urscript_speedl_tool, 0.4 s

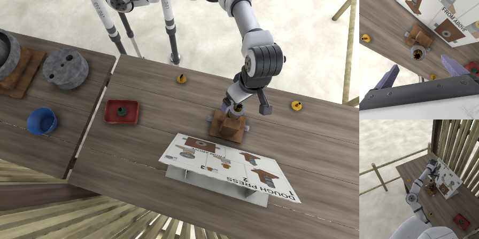R 157 630 248, -1 100 0, -85 -1 -53, 110. Base. Camera 901, -6 96 28, 100 6 0

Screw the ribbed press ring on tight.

speedl(in_tool([-0.095, 0.020, -0.096, 0.00, 0.00, 0.00]), a=5)
rq_move(0)
set_base([0.000, 0.000, 0.000])
